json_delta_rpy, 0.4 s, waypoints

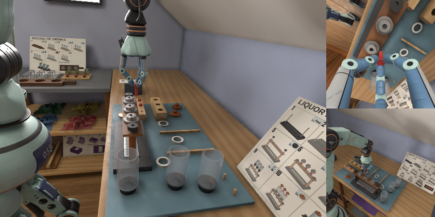R 383 12 253, 1 1 -100, 100 -1 1, 12, tips 0 -13 146, 12 7 146, -13 7 147. Base. Camera 328 -634 449, 21 89 -41, 98 -20 7

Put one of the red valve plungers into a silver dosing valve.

{"arm": {"position": {"x": -20.9, "y": -88.4, "z": -9.9}, "rotation": {"roll": -0.6, "pitch": 0.3, "yaw": -0.1}, "grip": 0.00, "thumb": {"thumb_x": 0.0, "thumb_y": 9.9, "thumb_z": -5.0}, "index": {"index_x": -13.1, "index_y": -7.1, "index_z": -7.1}, "middle": {"middle_x": 14.3, "middle_y": -7.9, "middle_z": -8.1}}, "base": {"forward": -0.4, "left": 0.2, "turn_left": 0.0}}
